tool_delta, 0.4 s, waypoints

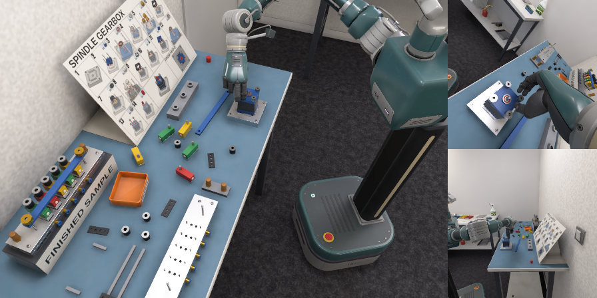R 55 810 856, 2 100 -1, -4 -1 -100, 22, tips 15 28 124, 24 65 125, 6 65 125, -10 40 65, -21 39 58. Base. Camera 915, 0 79 61, 100 0 0

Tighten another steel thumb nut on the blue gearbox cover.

R500500491500500500498t500500500i500499500m500499500r500500500l500500501 B500500500
